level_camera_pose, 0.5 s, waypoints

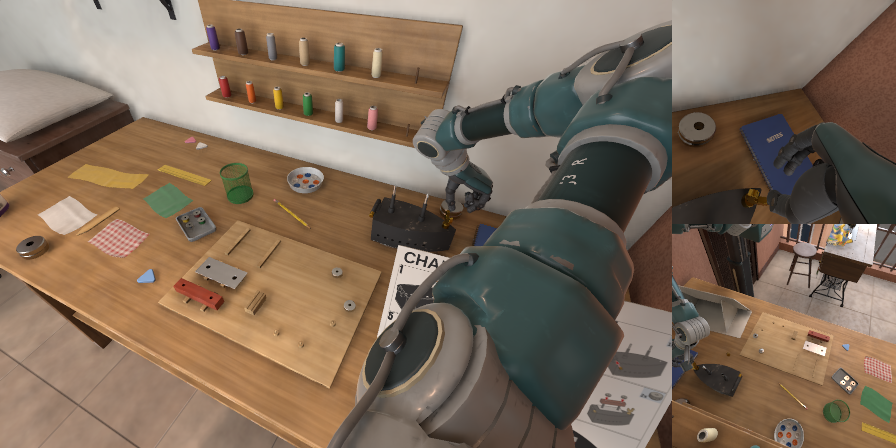R 293 504 566, 0 100 -2, 100 0 8, 25, tips 15 27 124, 24 67 126, 6 67 125, -10 40 66, -22 39 60. Base. Head -60 45. Camera 657, 0 71 71, 100 0 0
R573626392500600498600500508025t500500500i500500500m500500500r500500500l500500500 B500500500 E500500

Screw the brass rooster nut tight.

R569628392500600499600500509025i499500500
